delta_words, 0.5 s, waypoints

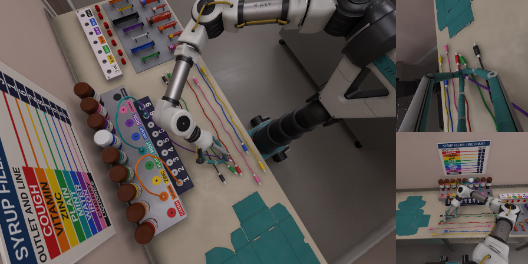R 155 736 94, 64 72 -28, -66 69 28, 4, tips 0 -4 197, 10 1 199, -10 5 199. Base. Camera 784, 6 96 26, 100 -7 0

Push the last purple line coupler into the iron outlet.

R left 19 up 3 near 33 cw 14 tipleft 1 close 4t500505498i483496493m518491493
